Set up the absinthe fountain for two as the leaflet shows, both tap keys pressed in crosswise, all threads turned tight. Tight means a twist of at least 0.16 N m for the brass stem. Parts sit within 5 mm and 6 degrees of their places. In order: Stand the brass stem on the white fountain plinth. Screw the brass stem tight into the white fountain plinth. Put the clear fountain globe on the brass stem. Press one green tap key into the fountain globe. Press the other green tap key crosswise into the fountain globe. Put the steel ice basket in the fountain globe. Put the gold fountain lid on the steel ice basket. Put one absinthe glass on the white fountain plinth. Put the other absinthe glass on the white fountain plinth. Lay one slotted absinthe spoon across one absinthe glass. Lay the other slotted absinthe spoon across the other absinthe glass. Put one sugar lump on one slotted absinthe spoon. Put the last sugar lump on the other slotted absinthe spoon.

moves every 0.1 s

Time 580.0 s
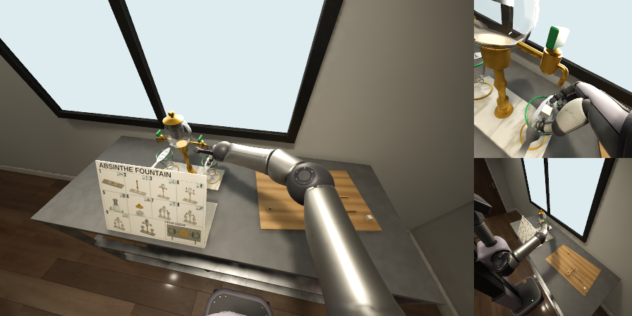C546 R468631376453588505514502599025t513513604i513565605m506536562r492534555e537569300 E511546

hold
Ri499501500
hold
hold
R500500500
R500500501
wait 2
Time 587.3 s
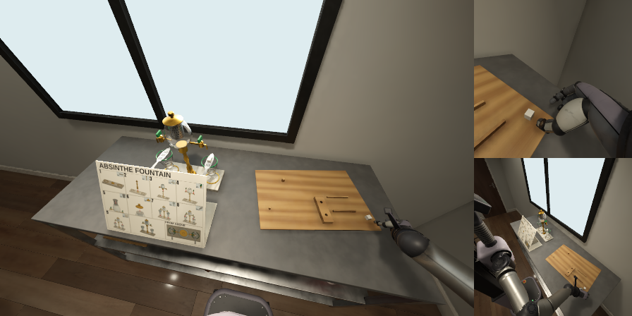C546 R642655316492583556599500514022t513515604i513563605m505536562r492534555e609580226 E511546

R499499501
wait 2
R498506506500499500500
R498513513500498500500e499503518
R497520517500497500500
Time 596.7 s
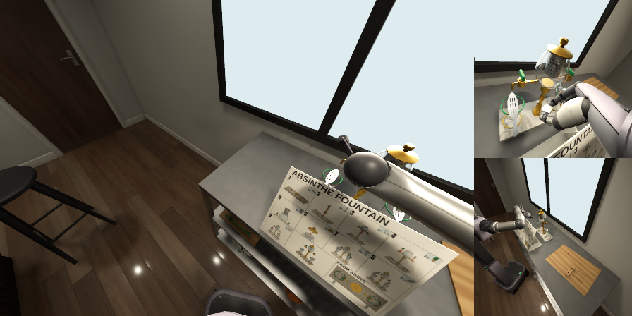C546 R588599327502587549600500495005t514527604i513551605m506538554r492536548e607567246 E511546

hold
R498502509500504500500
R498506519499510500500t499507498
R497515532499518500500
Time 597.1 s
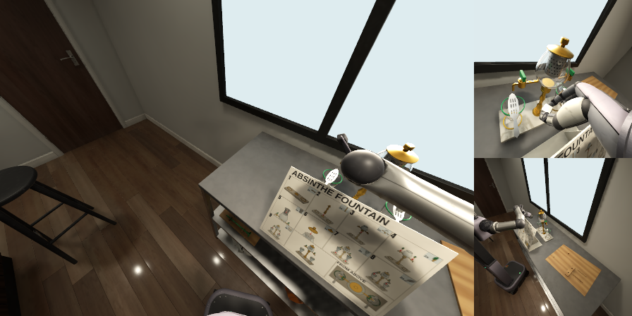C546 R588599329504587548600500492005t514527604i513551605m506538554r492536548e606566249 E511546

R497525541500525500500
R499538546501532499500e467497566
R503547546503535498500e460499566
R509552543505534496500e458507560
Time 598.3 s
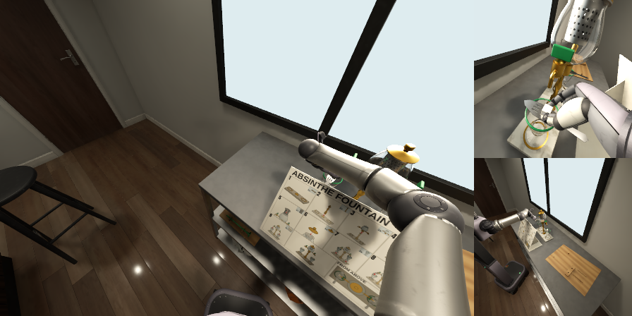C546 R596626355537583542575500434005t513527604i513551605m506538554r492536548e584572284 E511546

hold
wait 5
R504501499500502500500
R508504499500503501500
R510507499
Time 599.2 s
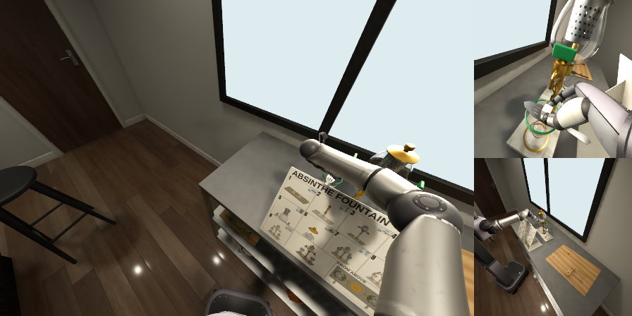C546 R598627355538583542574500433005t513527604i513551605m506538554r492536548e584572284 E511546

R507508500
R504508500500501500500
R501507500
hold
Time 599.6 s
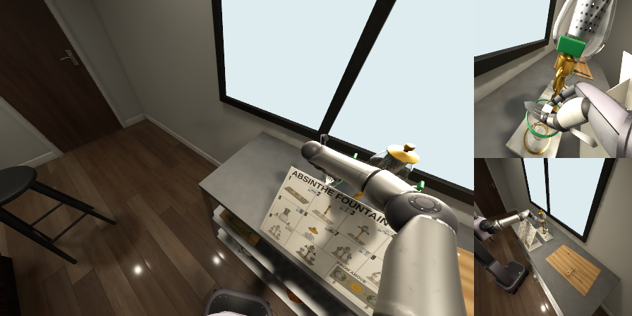C546 R600630355538583541573500432005t513527604i513551605m506538554r492536548e584573284 E511546

hold
R499500499
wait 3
R499500499
hold
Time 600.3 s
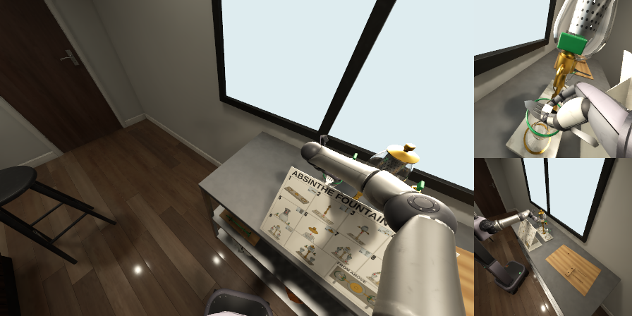C546 R600630355538583541573501432005t513527604i513551605m506538554r492536548e583574285 E511546

hold
hold
hold
R499500499
hold
hold
hold
R499500500
R499501500
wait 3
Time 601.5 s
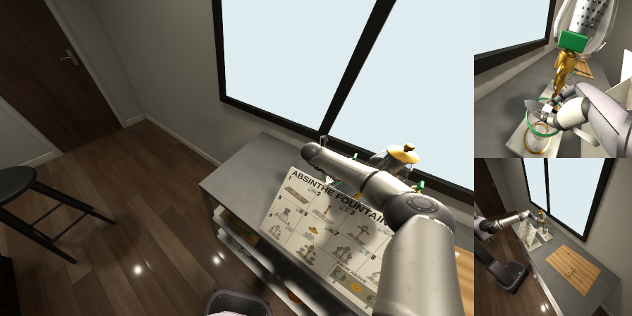C546 R600631355538583541573501432005t513527604i513552605m506538554r492536548e583574285 E511546

hold
R498499499t501505499i501495499
Rt500502500i500498500
Rt500499500i500501500
R499499500t500498500i500502500
Rt500497500i500503500
Rt500496500i500504500
Rt500493500i500506500m500500502r500499503
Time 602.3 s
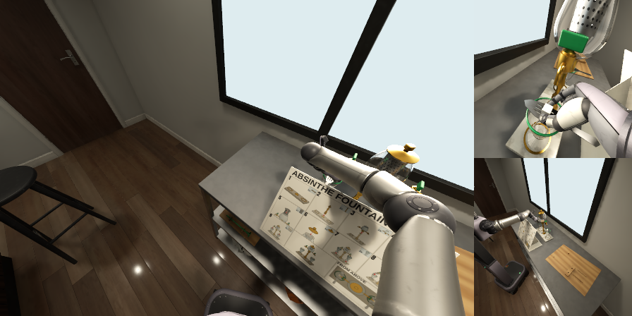C546 R600631355538583541573501432011t513523605i513556606m506538554r492536548e583574285 E511546

Ri500505500m500498504r500499504
Ri500504500m500499506r500499505
Rm500499506r500499504
Rr500499503
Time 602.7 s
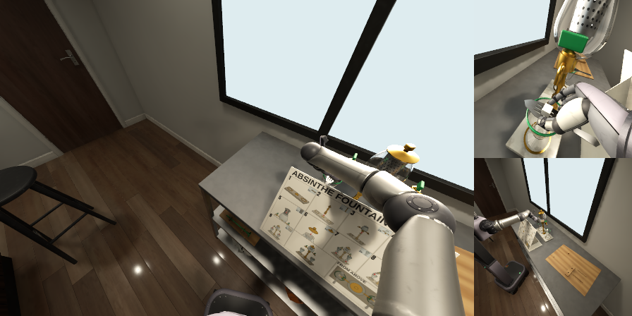C546 R600631355538583541573500432017t513518605i513560606m506536560r492534553e583574285 E511546

Rr500499502
hold
Rr500500501
Rm500500501
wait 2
R496492496
R493486493
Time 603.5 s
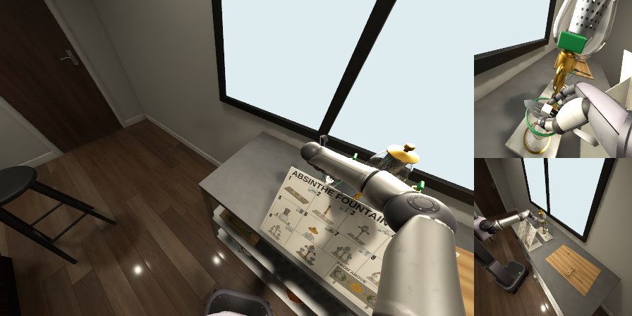C546 R599630355538583541573500432018t513518605i513561606m506536562r492534555e583574284 E511546

R491481491
R491481490
R493486493
hold
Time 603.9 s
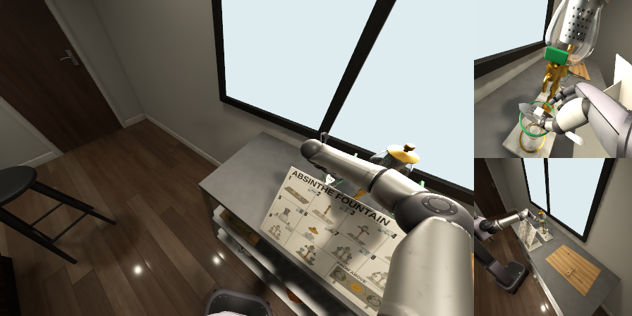C546 R597625353538583541573501432018t513518605i513561606m506536562r492534555e585571283 E511546

hold
R498498499
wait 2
R492493496499500500500
R484487493t500496500i500504500
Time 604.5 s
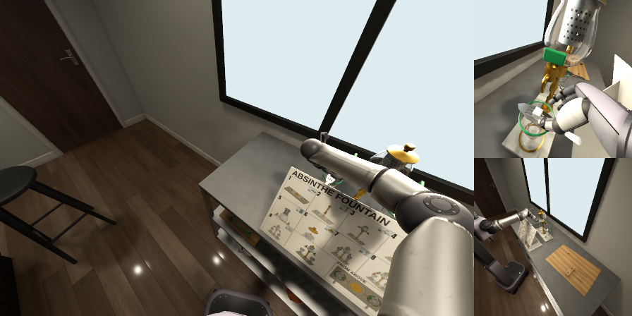C546 R596624352538583541573500432018t513518605i513561606m506536562r492534555e585570283 E511546

R476480491499499500500t500493500i500507500e497480499
R471475490499499500500t500497500i500503500e493473501
R468469491t500493500i500507500e488465502
R468466493e484464503
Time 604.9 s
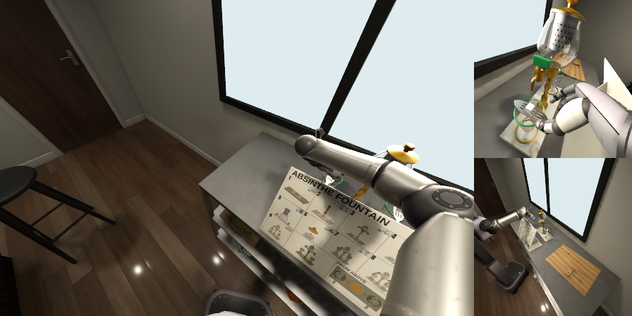C546 R590619350537583541574500433025t513513605i513565606m506536562r492534555e584563283 E511546

R471465498e480463503
R474466502500501500500e476464504
R476467507e472466505
R477467510501501500500e469469506
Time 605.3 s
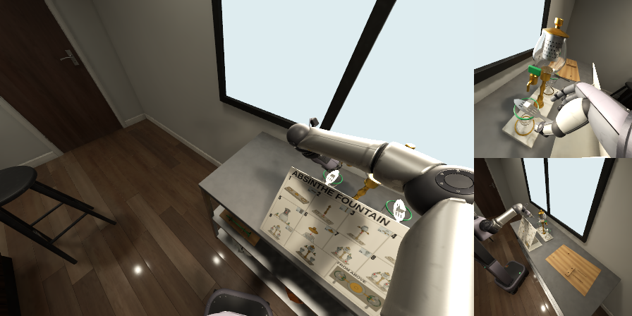C546 R580607350537584540574500432032t513509605i513570606m506536562r492534555e577552284 E511546

R477469511501501500500e468473506
R478471512e469478505
R478473511e470482506
R479476511e474488505
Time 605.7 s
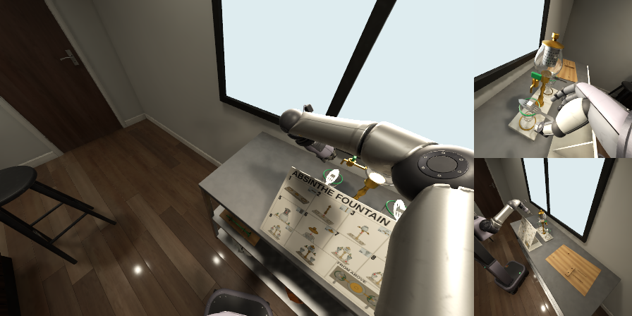C546 R574599353538583541573500432032t513509605i513570606m506536562r492534555e567544286 E511546

R485482507
R491490504
hold
hold
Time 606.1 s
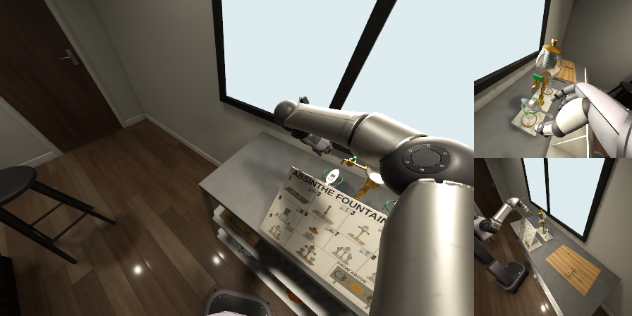C546 R570593356538583541573500432032t513509605i513570606m506536562r492534555e563542287 E511546

hold
hold
hold
hold
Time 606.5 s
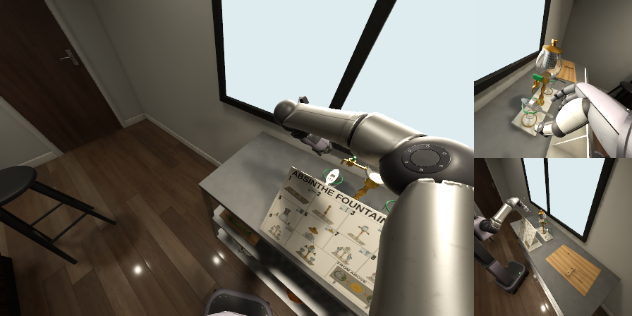C546 R570593356538583541573501432032t513509605i513570606m506536562r492534555e562542287 E511546

hold
hold
hold
hold
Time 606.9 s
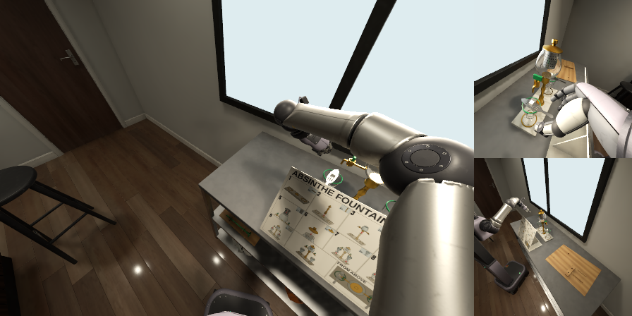C546 R570593356538583541573500432032t513509605i513570606m506536562r492534555e562542287 E511546

done
